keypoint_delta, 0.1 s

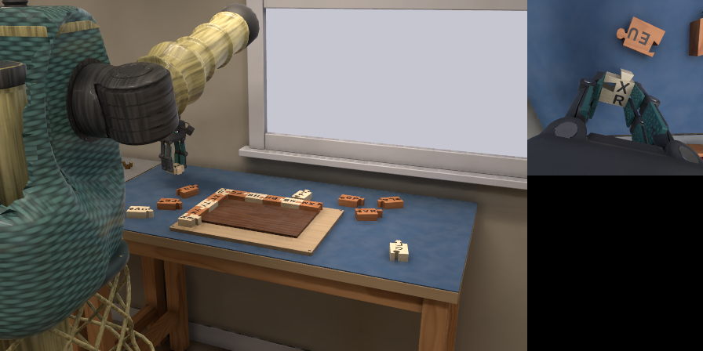R -310 595 1857, 0 100 1, -67 0 -74, 43. Base. Camera 678, 0 33 95, 100 1 0

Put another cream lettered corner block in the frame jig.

R554496471503501478496500517 B500500500
